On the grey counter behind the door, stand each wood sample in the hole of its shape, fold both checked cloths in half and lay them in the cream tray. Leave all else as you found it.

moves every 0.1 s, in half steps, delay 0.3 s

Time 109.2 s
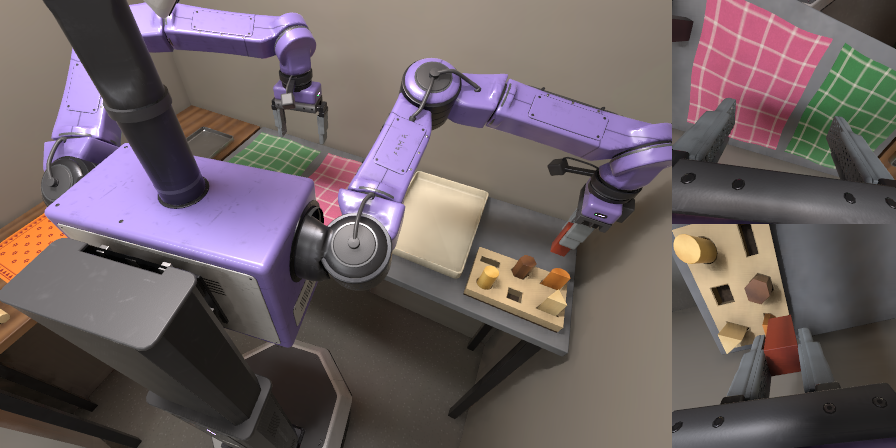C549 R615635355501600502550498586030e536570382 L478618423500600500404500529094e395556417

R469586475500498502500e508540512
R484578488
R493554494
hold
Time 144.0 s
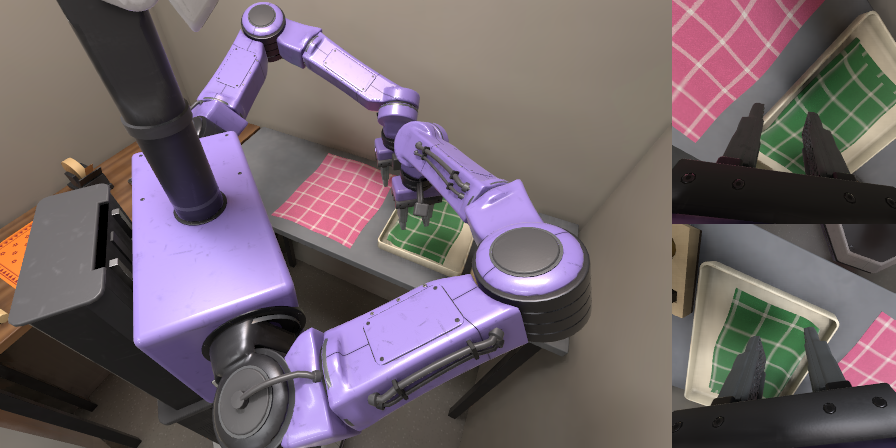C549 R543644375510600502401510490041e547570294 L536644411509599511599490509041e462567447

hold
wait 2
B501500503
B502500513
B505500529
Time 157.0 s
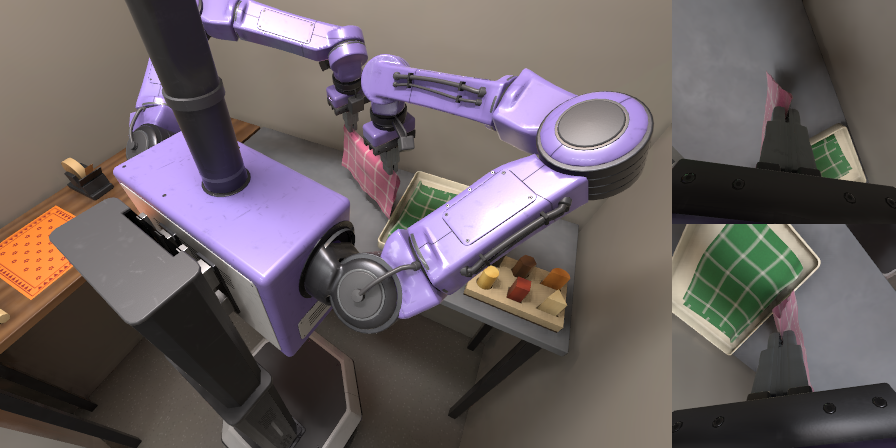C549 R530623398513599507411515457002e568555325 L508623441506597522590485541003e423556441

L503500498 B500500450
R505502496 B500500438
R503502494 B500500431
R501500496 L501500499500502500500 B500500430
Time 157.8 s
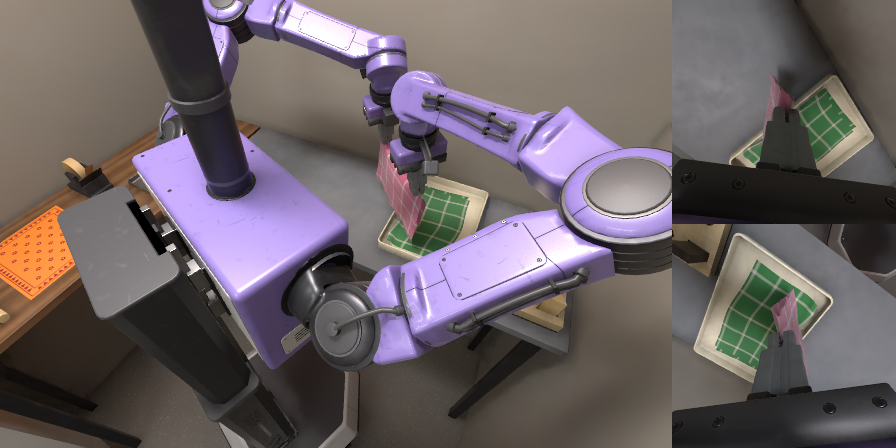C549 R543623378515599504404515478002e564555299 L532623425511597520597485520003e449557445

L498500503
R497500505 L496500507
R498500503
hold
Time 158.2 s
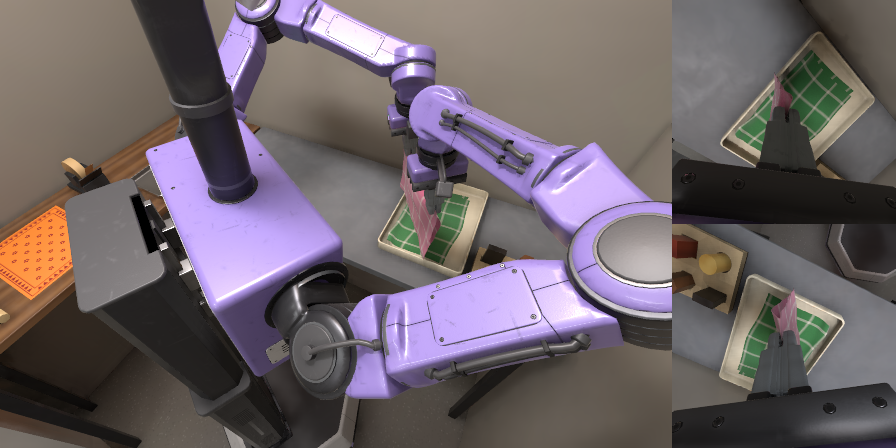C549 R548623367515599502402515490002e559555285 L543623415514597518599485507003e463557445

hold
R501500498
L500500500
hold
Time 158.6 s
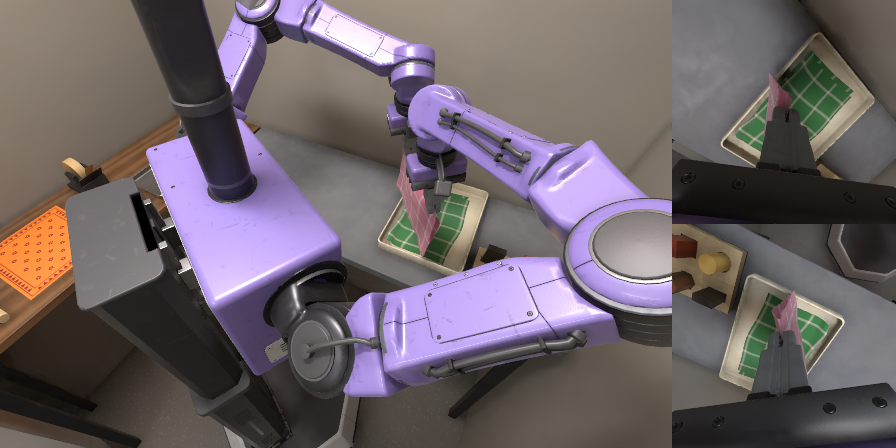C549 R548623368515599502402515490002e559555286 L543623416514597518599485507003e462557445

hold
R510500499499508497500 L522498500503508499500
R520498498500516496500 L547498497505516496500
R537498498500526493500 L583496496509528494500
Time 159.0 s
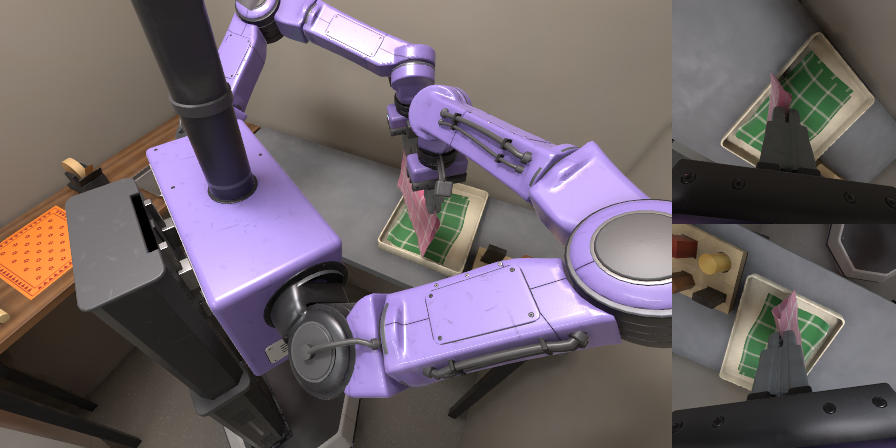C549 R548623368515599502402515490002e559555286 L543623415514597518599485507003e462557445

R549496498499534490500 L609496496511536490500
R559498500498540489500 L626498495512542489500
R564496503499544487500e491486518 L636496494511546486500
R565498506499546487500e492490523 L640498492512548484500
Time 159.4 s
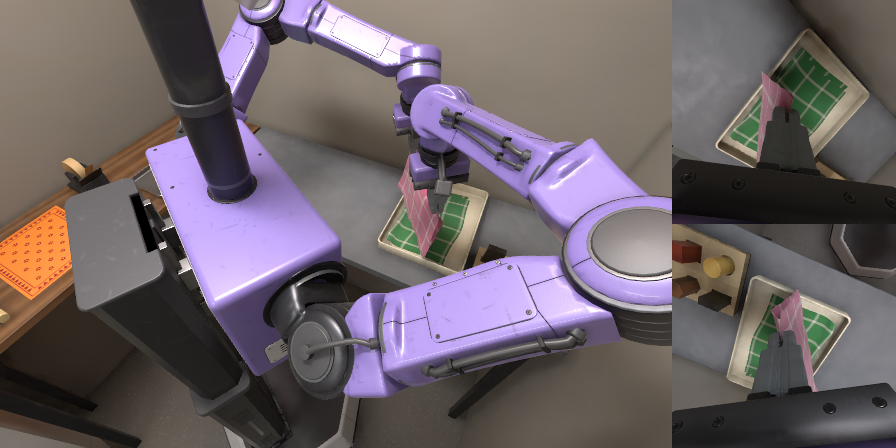C549 R550623367517599501402517496002e559554286 L548623415516597519599483501003e466557443

R566498509499546487500 L641498490511550483500
R566500509496546488500 L640498489511550483500
R565498510496544488500 L635498489509548482500
R555498511496538491500 L615498490507542485500
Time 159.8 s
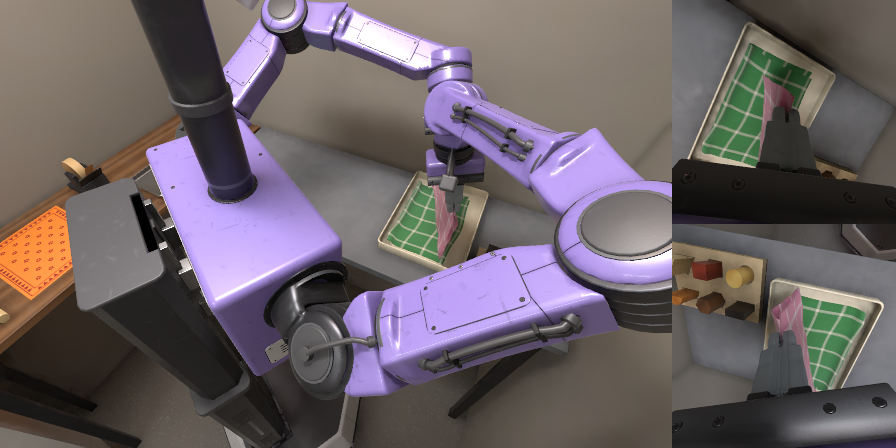C549 R560623368522597496404523517002e557552288 L568623415526594520595479477003e477560437

R542498508498530492500 L590500493506532487500
R526498504 L557500496504522490500
hold
L513498499
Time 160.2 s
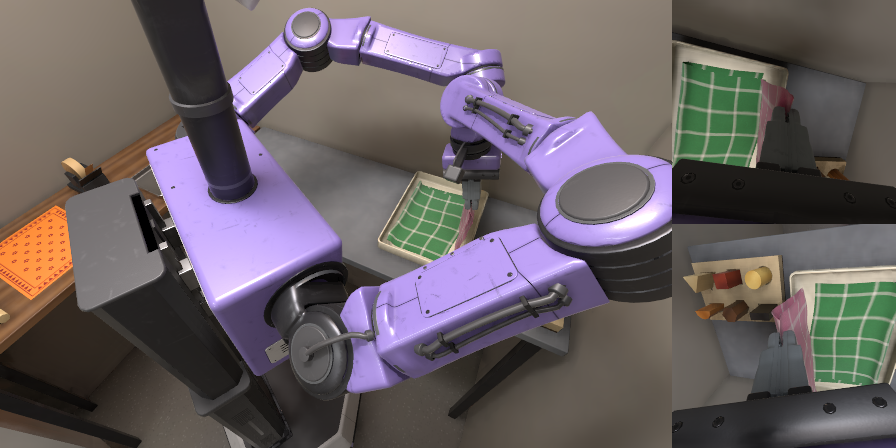C549 R569623369526596488412529538002e555550294 L588623413537591516585474454003e488567430

R500500500498500499500 L504498500
hold
hold
hold
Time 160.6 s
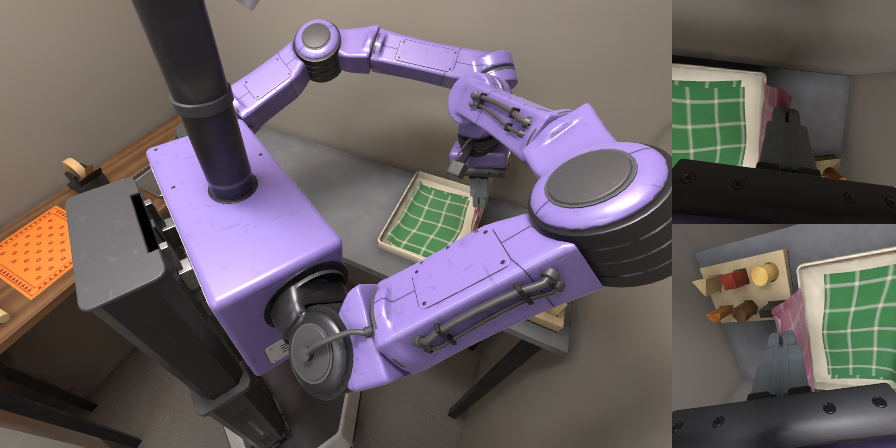C549 R573622370527595486416531545002e555550296 L595623412542590514579471446003e491570428

R498522499 L499522502
R494544501e513518509 L495544504
R487568506e517524518 L489568510500498500500
R475578513e517526530 L478578517
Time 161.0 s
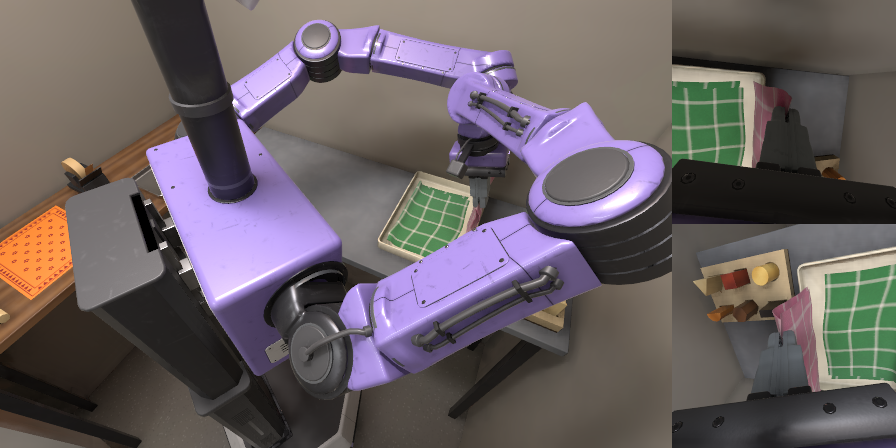C549 R573623370527595485416531545002e555550297 L596623412543589514579471445003e491570428

R460574522e508520540 L461574525
R443566530e499514549 L444564533
R431558534e492512557 L433558538501500498500
R427556537e489512562 L430556539
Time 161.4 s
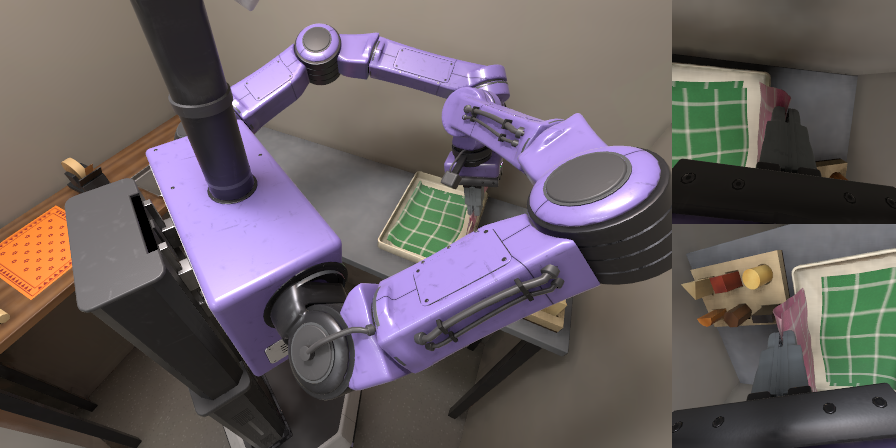C549 R572630371527595485416531545002e557552299 L594631413542590514579471446003e491573430

R427560537 L431558537
R431564534 L434562536
R434566534 L435566535
R435568532 L438568534
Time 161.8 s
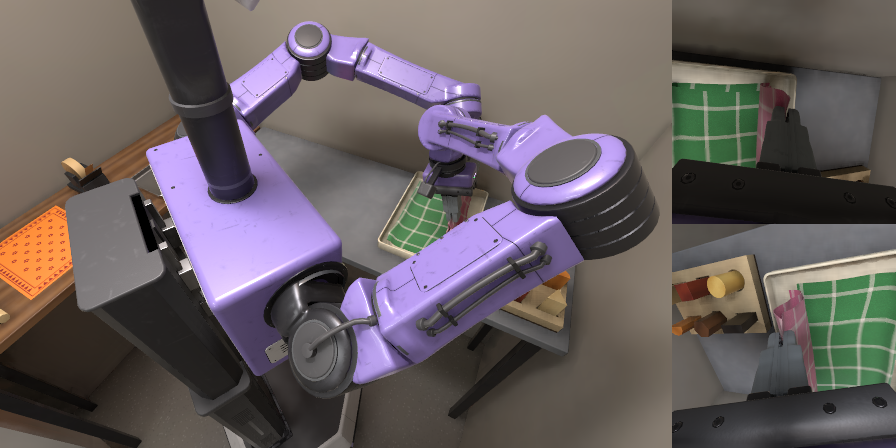C549 R563640376528595485416531545002e556555307 L585640418543589514579471446003e485574439

R437572531e488532564 L438572534
R440574528e488538564 L442574532
R442576527e489542562 L445576531
R445576527 L448576529
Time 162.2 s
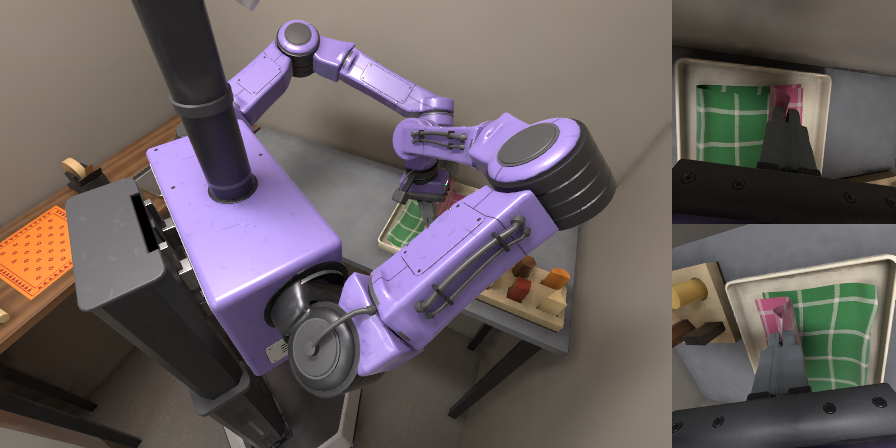C549 R553649381528595485416531545002e553557317 L576650423543589514579471446003e478576446

R449572524 L452570527
R456564521501500503518 L459562524500500500518
R470544514 L470542517
R481526507
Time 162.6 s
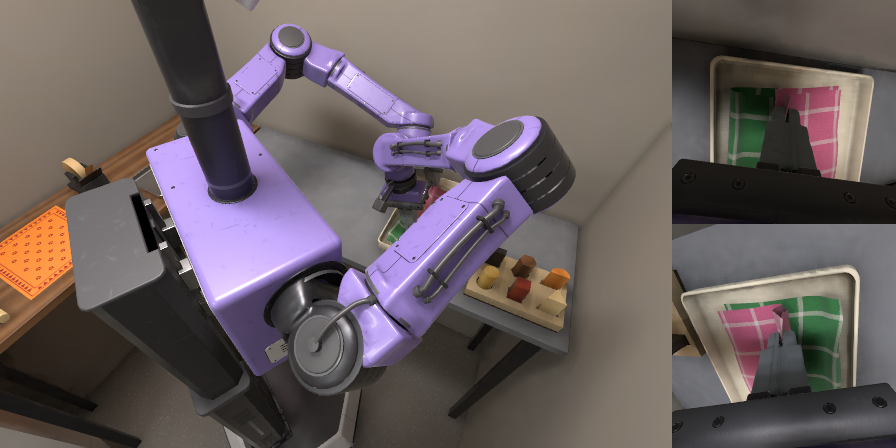C549 R545661385528595485416531545002e551563327 L567661428543589514579471446003e472579451

hold
hold
hold
L500500500
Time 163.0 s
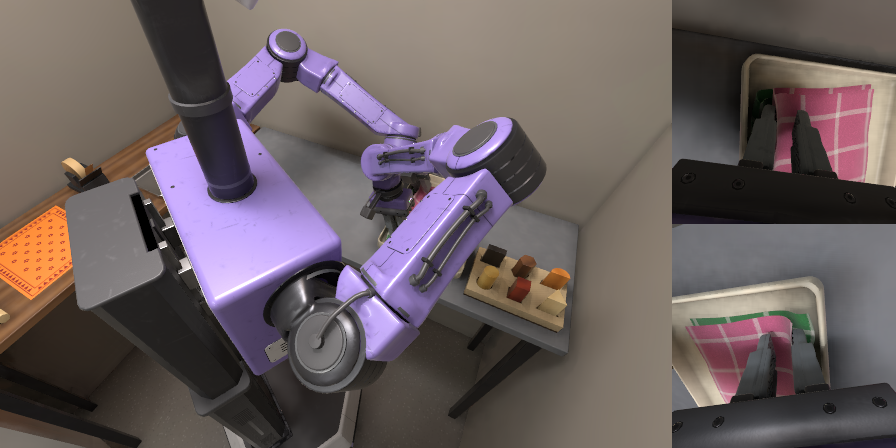C549 R539669388527595485416531545020e549567333 L562669431543589514579471446020e469582454

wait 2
R500476500502500504500 L500476500498498506500
R499448502505500508510e512478470 L497450501496496514510
R498416503508500510500e514462452 L496416502493496519500
R494394501509500513533e516456441 L494396498491496525527
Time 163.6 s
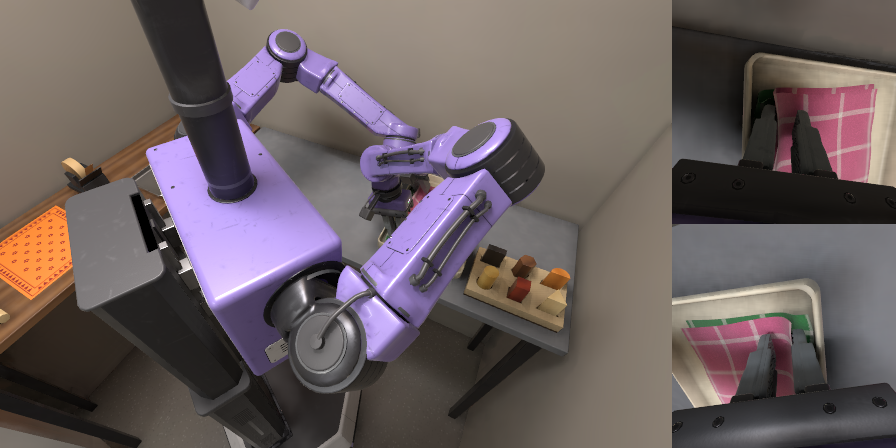C549 R539669388526595485416530545020e549567333 L561669431543589514579471446021e469582454

R490390494508500514500e513452435 L489388491492496523500
R485392483508500517524e515454429 L483390478496496526525
R473394464512500522500e522458410 L471392460497494531500
R463394450515500529511e528464390 L462392445498494537511
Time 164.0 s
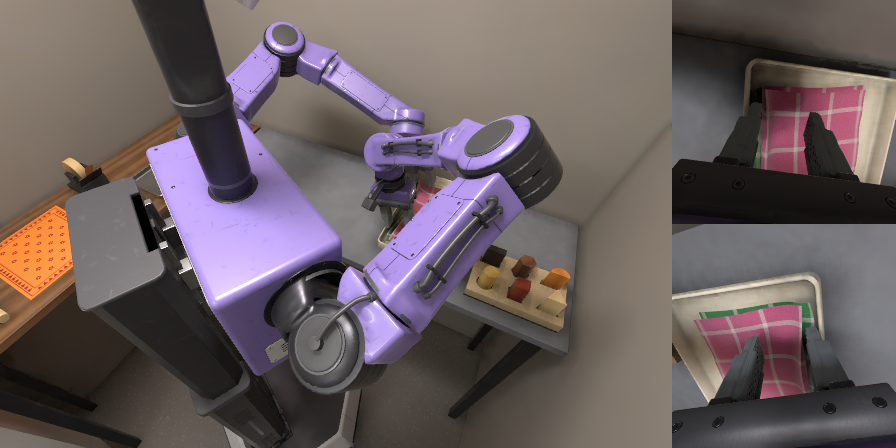C549 R538659389522597488415525546058e551563328 L561660431536593513582476448058e469578453

R462404445515500529500e527474391 L459404441499494539500
R467422451513500525500 L463422446499496535500
R478450467508500517500 L476450463
R486474484 L486474481
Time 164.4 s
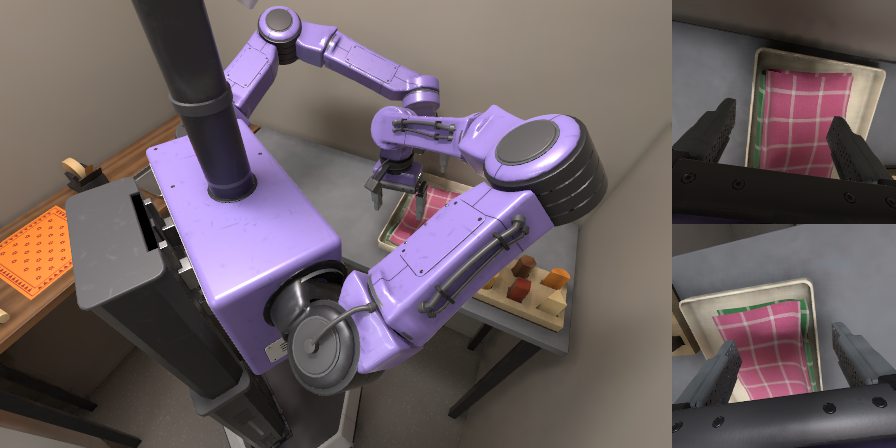C549 R535643385512599494413513547093e554556315 L558643427521597511586487451094e470569449

L494490494
hold
hold
hold
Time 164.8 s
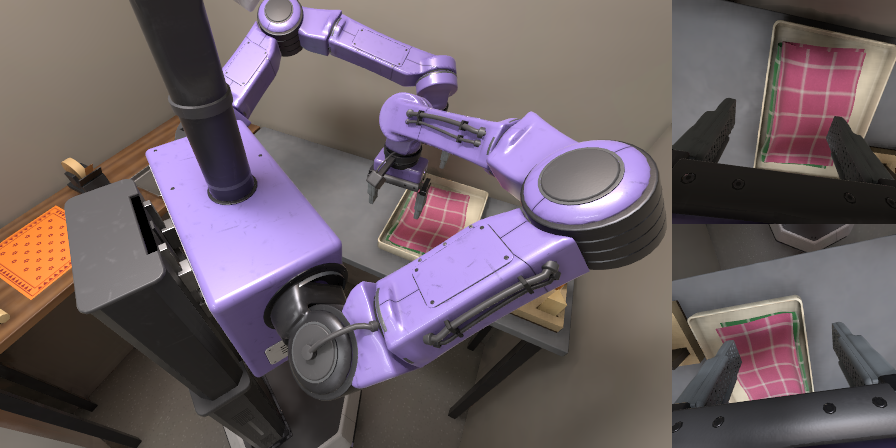C549 R531633378501600500412501547093e557554303 L553633420507599511588499452094e472563443

hold
hold
hold
hold
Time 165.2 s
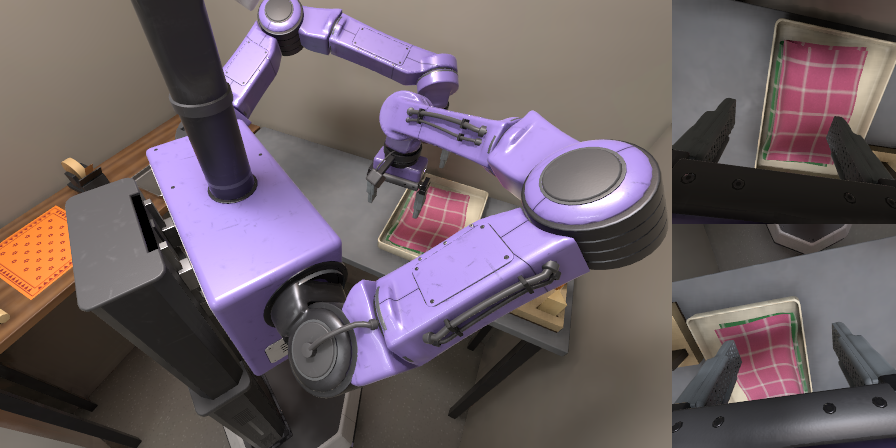C549 R531633378501600500412500547093e557554302 L553633420506599511588500453094e472562443

hold
hold
hold
hold
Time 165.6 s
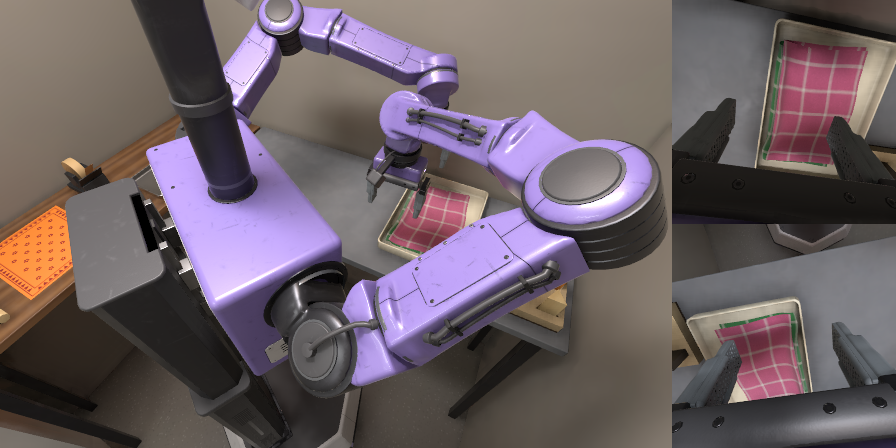C549 R531633378501600500412501547093e557554302 L553633420506599511588500453094e472562443

hold
hold
hold
hold
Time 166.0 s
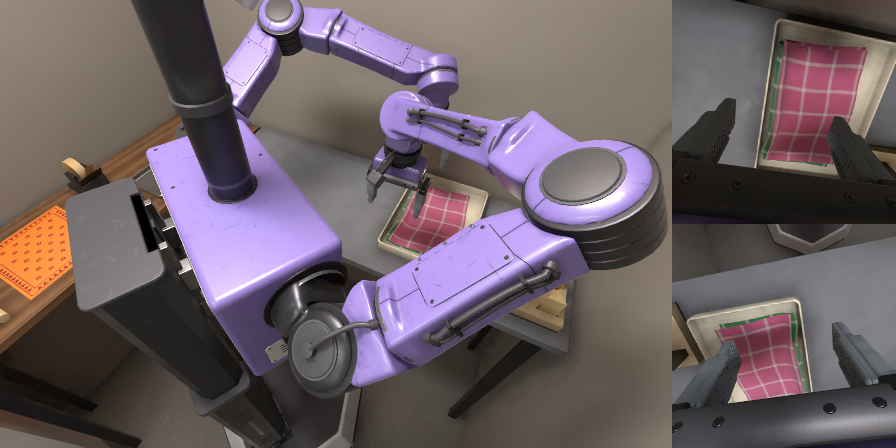C549 R531633378501600500412501547093e557554302 L553633420506599511588500453094e472562443

hold
hold
hold
hold
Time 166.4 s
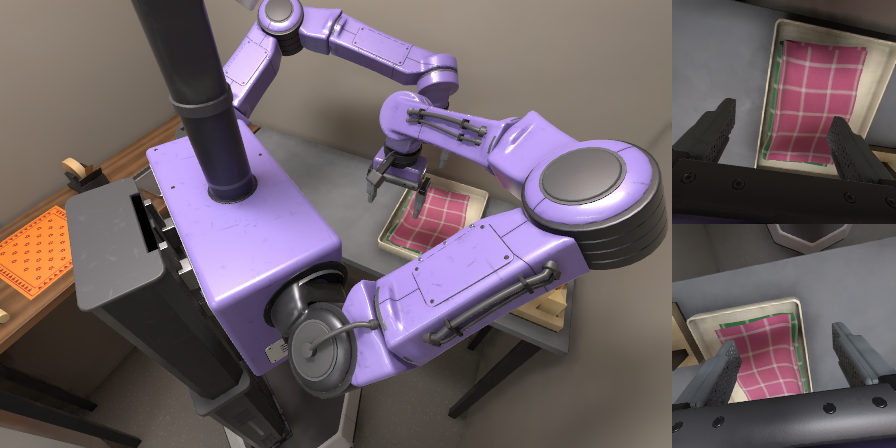C549 R531633378501600500412501547093e557554302 L553633420506599511588500453094e472562443

done
